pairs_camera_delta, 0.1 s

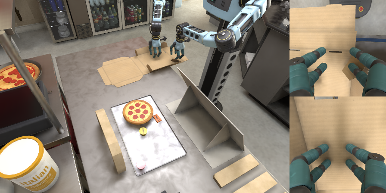R 77 -325 1381, -1 68 73, 44 66 -61, 33, tips 19 -26 131, 19 23 131, -19 25 131, -19 -23 131. L 228 -301 1315, -6 58 81, 43 75 -50, 45, tips 19 31 131, 19 -31 131, -19 -31 131, -19 31 131. Base. Camera 811, 0 -68 -73

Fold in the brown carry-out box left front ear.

R: position x=+1 y=+5 z=+7 rotation rx=-0.4 ry=+0.2 rz=+0.0 grip=+3 thumb thumb_x=+0 thumb_y=+1 thumb_z=+0 index index_x=+0 index_y=+3 index_z=+1 middle middle_x=+0 middle_y=+0 middle_z=+0 ring ring_x=+0 ring_y=-2 ring_z=+0 | L: position x=-1 y=-7 z=-8 rotation rx=+0.1 ry=-0.1 rz=+0.2 thumb thumb_x=+0 thumb_y=+0 thumb_z=+0 index index_x=+0 index_y=+0 index_z=+0 middle middle_x=+0 middle_y=+0 middle_z=+0 ring ring_x=+0 ring_y=+0 ring_z=+0 | base forward=+0 left=+0 turn_left=+0.0
